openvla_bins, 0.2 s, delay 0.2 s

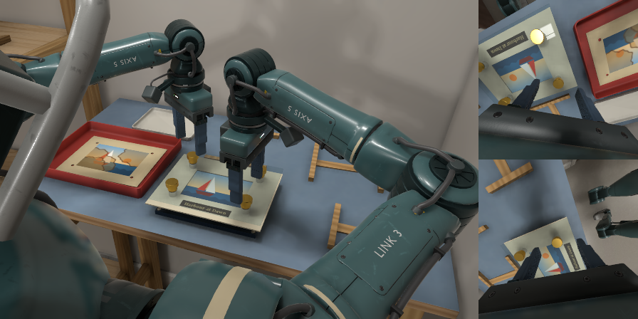R 14 43 711, -1 82 57, -46 50 -73, 70. L -101 -40 828, -2 83 56, -60 -46 66, 70. Base. Camera 546, 2 -82 -57

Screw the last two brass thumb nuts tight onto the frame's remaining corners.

130 116 105 129 113 120 186 120 114 107 129 114 118 186 128 128 128
